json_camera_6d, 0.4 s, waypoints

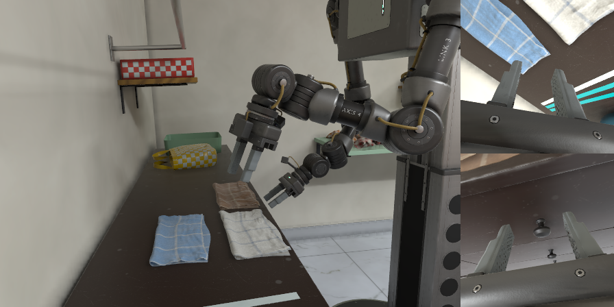R 142 170 1158, -79 61 2, -12 -20 97, 62. L 20 42 712, -34 93 15, 57 32 -75, 38. Base. Camera 1162, -4 -98 -20
{"right": {"position": [0.142, 0.170, 1.158], "rotation": [-0.601, -0.765, -0.232, -0.124, -0.197, 0.972], "gripper": 0.062}, "left": {"position": [0.020, 0.042, 0.712], "rotation": [0.747, 0.168, 0.643, 0.574, 0.325, -0.752], "gripper": 0.038}, "base": [0.000, 0.000, 0.000]}

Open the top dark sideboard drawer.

{"right": {"position": [0.137, 0.240, 1.172], "rotation": [-0.601, -0.765, -0.232, -0.124, -0.198, 0.972], "gripper": 0.062}, "left": {"position": [0.022, 0.105, 0.725], "rotation": [0.745, 0.169, 0.645, 0.575, 0.325, -0.750], "gripper": 0.038}, "base": [0.000, 0.000, 0.001]}
